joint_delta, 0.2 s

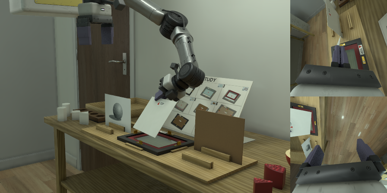R joints 69 26 -77 100 72 -95 -132, 506 -73 1150, 1 3 -100, 39 -92 -2, 94. L joints 52 35 -91 63 110 -98 -7, 390 264 933, -81 -22 -55, 20 77 -61, 1. Torso joints 640. Base. Camera 1354 -549 1140, -78 60 -16, 61 79 0

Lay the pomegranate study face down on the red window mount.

L440535554501568559499499 B500500500
